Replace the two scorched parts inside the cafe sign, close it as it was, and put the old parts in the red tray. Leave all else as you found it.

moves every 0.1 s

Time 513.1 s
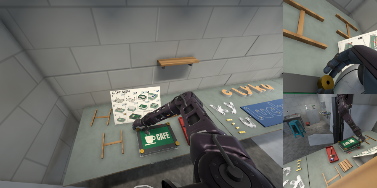C542 R496675343500600500406500533027t513520604i520560605m506559605r492534555l482533550e554578320 E472542

R500499499499455500500t499500500i500494500m500496500
R500499499499469500500t499499500i500494500m500496501
R499500499499492500500t499501500i500499500m499500500
R499500500500522500500t500508498i500498499m500499499
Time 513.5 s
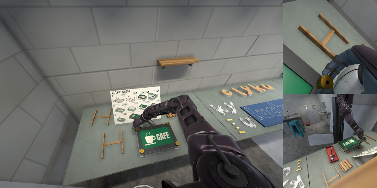C542 R496675343500600500402500479022t513520605i520554606m506555606r492534555l482533550e550582319 E472542

R500499499500542500500t501513497i499498498m500498498r500500498l500500498
R500499498500546500500t501510498i499498499l501500498
R499499499500543500500t502509498i499497499m500496499r500500497
R498499499501544500500i499495499m499495498l501500498
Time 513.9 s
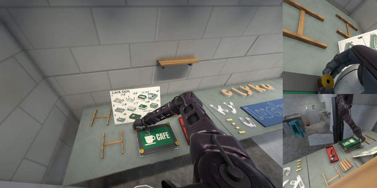C542 R496675343500600500406500533020t512523604i520555605m506556605r492534554l482533548e554578320 E472542

R498499499501546500500t503510498i499494499m499494498r500500498e501506498
R499499499500550500500t504512497r500500498l500500498
R500499499500555500500r500500498l500500498
R499499499500557499500r500500498e481519496
